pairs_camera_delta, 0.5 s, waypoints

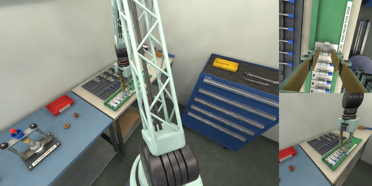R -111 -36 1010, 0 71 70, 82 40 -41, 41. Camera 726, 0 -72 -70

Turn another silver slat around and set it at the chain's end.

position x=-1 y=+1 z=+2 rotation rx=-0.1 ry=-0.5 rz=-0.3 grip=+15
